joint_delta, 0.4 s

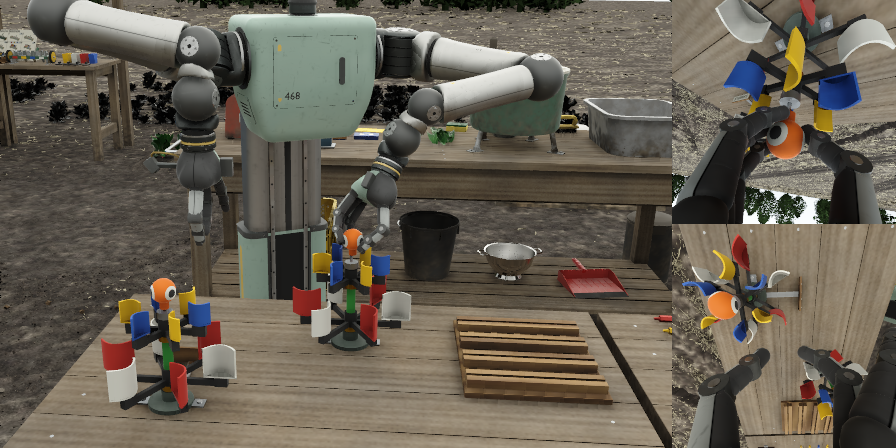R joints 126 61 -125 120 -79 14 -10, 444 -337 1133, -1 0 -100, -91 42 1, 32, tips 0 -26 145, 23 103 129, 0 24 147, -23 102 129. L joints 85 37 -101 130 -46 -23 24, 411 -33 1062, 21 -55 -81, 86 50 -12, 31, tips 0 27 144, 23 -3 145, 0 -22 145, -23 -12 146. Torso joints 874. Base. Camera 1661 -599 1550, -87 37 -31, 39 92 1

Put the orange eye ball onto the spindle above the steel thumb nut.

R501500500500499500500501t500500500i500500500m500500500r500500500 L493500490494509496488491t500494499i500501501m500504500r500505499 B500500500
